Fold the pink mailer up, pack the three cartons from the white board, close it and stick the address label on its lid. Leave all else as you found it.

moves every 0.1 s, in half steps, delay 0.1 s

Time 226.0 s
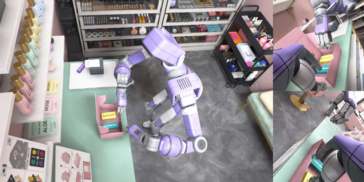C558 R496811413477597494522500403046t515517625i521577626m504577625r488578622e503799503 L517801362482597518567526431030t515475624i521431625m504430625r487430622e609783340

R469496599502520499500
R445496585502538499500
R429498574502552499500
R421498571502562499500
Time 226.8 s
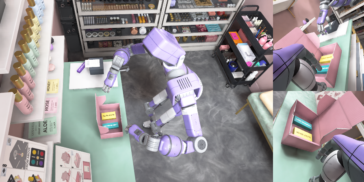C558 R472809450480598508461500408046t515517625i521578626m504577625r488578622e509796532 L517801362482597518567526431030t515476624i521431625m504430625r487430622e609783340

R414496569501564502500
R416496567501564502500
R415496570500564500500
R415496570500564500500
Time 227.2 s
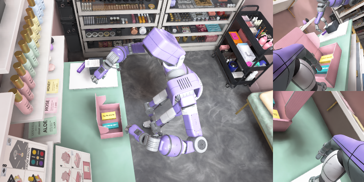C558 R454808466486598517422500437046t515517625i521578626m504577625r488578622e509794533 L517801362482597518568526431030t515475624i521431625m504430625r487430622e609783340

R414496569501564502500
R414496569503564500500
R416496567503562500500
R414496569501564502500
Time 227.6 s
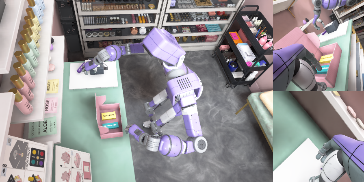C558 R436807482496598521402501481046t515517625i521578626m504577625r488578622e504792529 L517801362482597518568525431030t515475624i521431625m504430625r487430622e609783340

R416496567501564502500
R415500570501560502500
R430522569501540502500
R446540564501520502500
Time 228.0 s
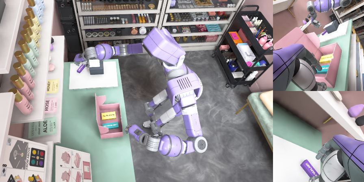C558 R418807498507598521404501529046t515517625i521578626m504577625r488578622e497786520 L517801362482597518568525431030t515475624i521431625m504430625r487430622e609783340

R470532539
R489510512
R499502498
hold
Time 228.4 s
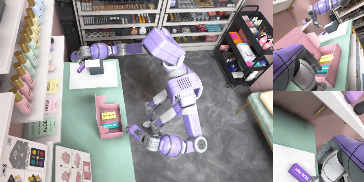C558 R411812507509598520407501538046t515517625i521578626m504577625r488578622e495784520 L517801362482597518568525431030t515475624i521431625m504430625r487430622e609783340

hold
hold
R501530494t500497500i500502500m500502500r500502500e504506502
R503560490
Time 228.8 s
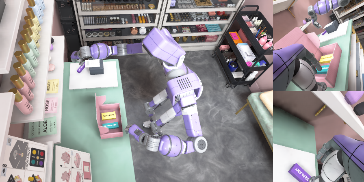C558 R411812507508598520407500537046t515517625i521578626m504577625r488578622e496784520 L517801362482597518568526431030t515475624i521431625m504430625r487430622e609783340

R502570493m500502500
R502562496
R502548499
R500540500
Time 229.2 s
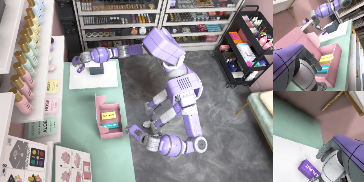C558 R411826505508598521407500537050t515514625i521579626m504579625r488580622e498788519 L517801362482597518568526431030t515475624i521431625m504430625r487430622e609783340

R500534500
R501528502
R500514500
hold
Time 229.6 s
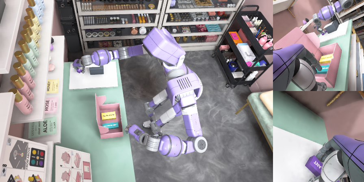C558 R411833505508598521407500537050t515514625i521579626m504580625r488580622e499791518 L517801362482597518568526431030t515475624i521431625m504430625r487430622e609783340

hold
R500502500
hold
Rt500506500i501495500m500495500r500495500
hold
Rt500506500m500495500r500494500
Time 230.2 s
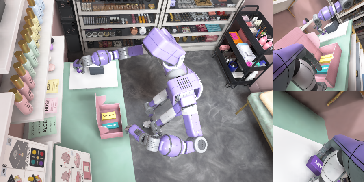C558 R411834505508598521407500537046t515516625i521579626m504577625r488577622e499791518 L517801362482597518567526431030t515475624i521431625m504430625r487430622e609783340

Rt500505500i500494500m500495500r500494500
Rt500505500i500493500m500495500r500494500
Rt500505500m500495500r500494500
Rt500505500i500492499m500495500r500494500
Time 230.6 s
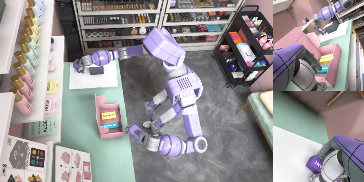C558 R411834505508598521407499537035t515523625i521575626m504571625r488570622e499791518 L517801362482597518568526431030t515475624i521431625m504430625r487430622e609783340

Rt500505500i500492499m500495500r500494500
Rt500505500i500492500m500495500r500494500
Rt500501500i500494500m500495500r500499499
Ri500493499m500500499r500500499
